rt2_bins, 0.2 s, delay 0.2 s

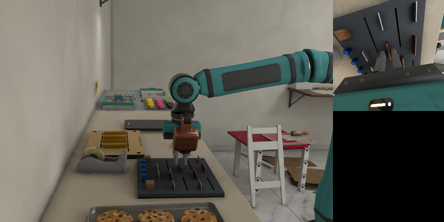R 524 -183 45, 0 0 -100, -94 35 0, 18. Base. Camera 999 682 404, -43 -88 -20, -90 43 3

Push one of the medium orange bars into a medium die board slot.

0 128 128 127 128 128 128 214 128 128 128
